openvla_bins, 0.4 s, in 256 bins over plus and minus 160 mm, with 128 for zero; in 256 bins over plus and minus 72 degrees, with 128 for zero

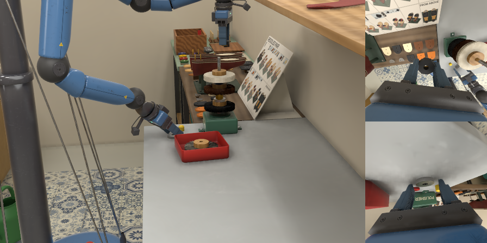R -33 37 1990, 59 52 61, -59 -23 77, 62. L 164 -318 2124, 3 95 32, -28 31 -91, 38. Base. Camera 682, -4 -95 -32

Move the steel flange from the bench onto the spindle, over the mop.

127 128 128 128 128 128 1 128 128 128 128 128 128 77 128 128 128
